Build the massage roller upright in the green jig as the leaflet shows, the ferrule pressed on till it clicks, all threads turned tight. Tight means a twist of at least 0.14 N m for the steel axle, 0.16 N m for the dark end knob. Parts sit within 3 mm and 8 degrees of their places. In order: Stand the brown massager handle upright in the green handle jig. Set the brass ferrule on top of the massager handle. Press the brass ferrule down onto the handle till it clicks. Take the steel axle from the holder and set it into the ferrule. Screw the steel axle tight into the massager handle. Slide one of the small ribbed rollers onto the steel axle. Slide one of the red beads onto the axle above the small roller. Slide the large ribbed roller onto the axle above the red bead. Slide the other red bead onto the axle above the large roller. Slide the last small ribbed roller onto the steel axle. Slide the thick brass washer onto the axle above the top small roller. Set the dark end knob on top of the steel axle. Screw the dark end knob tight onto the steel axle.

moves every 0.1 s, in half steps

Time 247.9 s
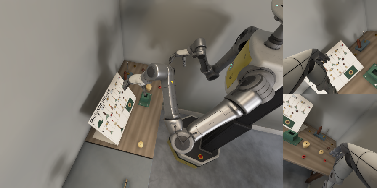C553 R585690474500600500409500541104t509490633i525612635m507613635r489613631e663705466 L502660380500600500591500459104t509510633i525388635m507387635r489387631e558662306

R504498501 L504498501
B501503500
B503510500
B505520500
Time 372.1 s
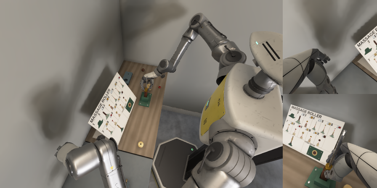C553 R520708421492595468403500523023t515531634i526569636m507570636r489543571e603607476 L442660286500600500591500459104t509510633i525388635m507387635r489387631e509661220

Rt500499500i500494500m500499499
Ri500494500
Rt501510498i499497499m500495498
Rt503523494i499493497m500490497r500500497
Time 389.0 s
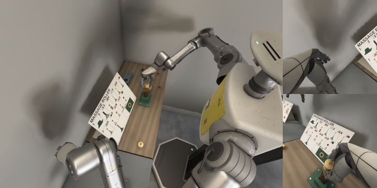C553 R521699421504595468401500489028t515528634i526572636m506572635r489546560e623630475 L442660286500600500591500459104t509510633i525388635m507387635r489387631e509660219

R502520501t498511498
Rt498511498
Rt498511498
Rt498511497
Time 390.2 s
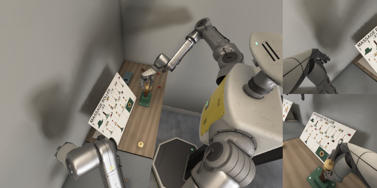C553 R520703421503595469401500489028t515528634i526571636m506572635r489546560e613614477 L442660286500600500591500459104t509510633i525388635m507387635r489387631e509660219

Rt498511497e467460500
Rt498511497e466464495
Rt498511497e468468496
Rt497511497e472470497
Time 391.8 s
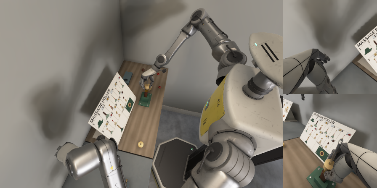C553 R521703421503595469401500489028t515528634i526571636m507572635r489546560e601601475 L442660286500600500591500459104t509510633i525388635m507387635r489387631e509661219

Rt500500501i500501500m500501500
Rt500499500
Ri500501500m500501500
Rt500500499i500501500m500501500
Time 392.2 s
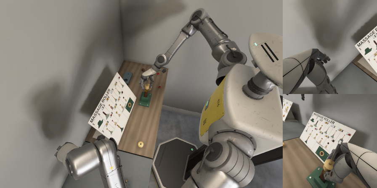C553 R521703421503595469401500489031t514526634i526573636m507574635r489546560e601601475 L442660286500600500591500459104t509510633i525388635m507387635r489387631e509661219

Rt500499500i500502500m500502500
Rt499495500i500505500m500505500r500500501
Rt499492500i500510500m500508500r500498505
Rm500507500r500497507
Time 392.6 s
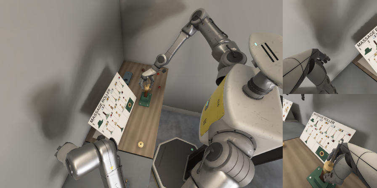C553 R521703421503595469401500489045t514520634i526581636m508580635r489545564e601601475 L442660286500600500591500459104t509510633i525388635m507387635r489387631e509661219

Rt499497500m499504500r500498507
Rr500499505
Rr500500504
R501490511
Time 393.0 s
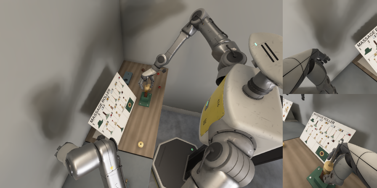C553 R521702421503595469401500489049t513518634i526583636m507583635r489543571e601601475 L442660286500600500591500459104t509510633i525388635m507387635r489387631e509661219

R500478525
R497472543
R496474555
R497480551
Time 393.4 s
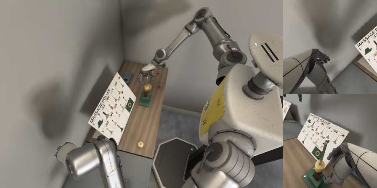C553 R520697430503595469401499489049t513518634i526583636m507583635r489543571e607599476 L442660286500600500591500459104t509510633i525388635m507387635r489387631e509661219

R498488539
R498492524
R500496508
hold
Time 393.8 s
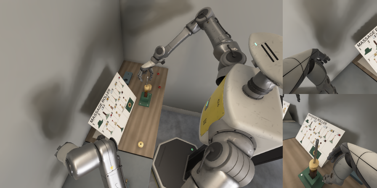C553 R519696435503595469401499489049t513518634i526583636m507583635r489543571e610599476 L442660287500600500591500459104t509510633i525388635m507387635r489387631e509661219

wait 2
Rt500499500i499502500m500499500
Rt499493501i498509501m499488494
Rt497482501i494519501m499470474
Rt496476499i494523499m500470459
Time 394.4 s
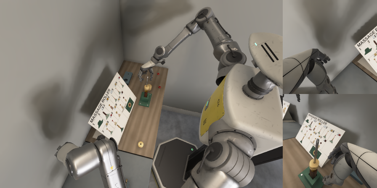C553 R519696435503595469401499489054t512510635i523594637m507566625r489543571e610599476 L442660287500600500591500459104t509510633i525388635m507387635r489387631e509661219

Rt497480498i493518497m499481458
Rm501493474
Rm501497491
Rm501499495
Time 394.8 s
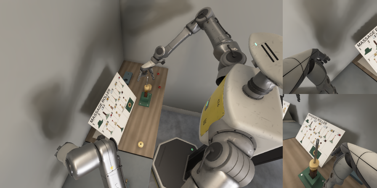C553 R519696435503595469401499489073t509490633i517612634m506547584r489543571e610599476 L442660287500600500591500459104t509510633i525388635m507387635r489387631e509661219

Rt500502501
R509506506500496500500t501505501i500497501
R521516516500488500500t502509500i500493501
R536530530498480499500t502509500i500490501
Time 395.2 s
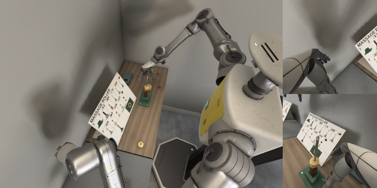C553 R521698436504595469401500485066t510496635i516608635m507547580r489543571e612602477 L442660286500600500591500459104t509510633i525388635m507387635r489387631e509661219

R547542541498472499500t501506499i500490500
R555550550498468499500t501505500i500491500
R557552550496466499500t502507499i500490497
R556554548497464497500t502510495i500490493
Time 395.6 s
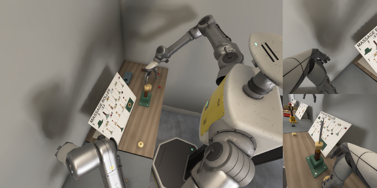C553 R532708446512594469407500463049t511505634i517594635m507547580r489543571e618612477 L442660287500600500591500459104t509510633i525388635m507387635r489387631e509661219

R554556547499464498500t503510492i500490490
R549560544498464499500t503510490i500491491
R546564539499466498500t502509493
R539562533499470498500t502508496i500496498
